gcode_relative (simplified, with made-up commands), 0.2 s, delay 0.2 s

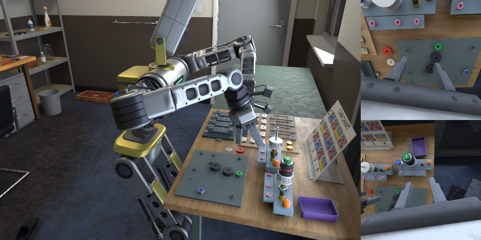R 448 -252 279, 45 12 -88, 26 -97 0, 38. L 379 -19 146, 0 -1 -100, -23 -97 1, 60. Base. Camera 472 -1044 703, -29 86 -43, 95 32 -2

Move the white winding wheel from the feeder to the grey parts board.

T2 G91 G1 X35.0 Y16.5 Z26.5 A0.3 B0.0 C0.0 S62.9
